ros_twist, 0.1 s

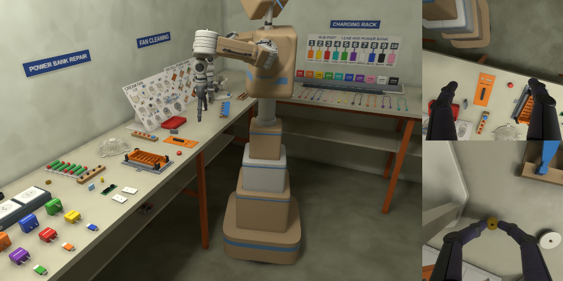R 420 -403 879, 0 0 -100, -24 97 0, 17, tips 0 -17 145, 0 16 146. L 315 277 1049, 1 0 -100, 0 100 0, 126, tips 0 75 146, 0 -74 147. Base. Camera -4 1596 1587, 19 -87 -46, -98 -19 -4

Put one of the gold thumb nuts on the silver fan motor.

right_twist: {linear: {x: -0.006, y: 0.003, z: 0.038}, angular: {x: 0.00, y: 0.00, z: 0.00}}
right_gripper: {position: 0.002}
right_thumb: {thumb_x: 0.000, thumb_y: 0.000, thumb_z: 0.000}
right_index: {index_x: 0.000, index_y: 0.000, index_z: 0.000}
left_twist: {linear: {x: 0.000, y: 0.000, z: 0.000}, angular: {x: 0.00, y: 0.00, z: 0.00}}
left_gripper: {position: 0.126}
left_thumb: {thumb_x: 0.000, thumb_y: 0.000, thumb_z: 0.000}
left_index: {index_x: 0.000, index_y: 0.000, index_z: 0.000}
cmd_vel: {linear: {x: 0.000, y: 0.000}, angular: {z: 0.00}}
